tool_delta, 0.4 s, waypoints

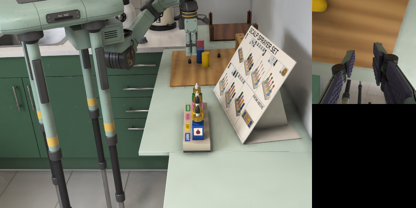R 113 555 1634, 0 100 -1, 8 -1 -100, 30. Base. Camera 1585, -3 44 90, 100 7 0

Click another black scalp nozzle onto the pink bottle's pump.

R519337525501500500500 B500500500
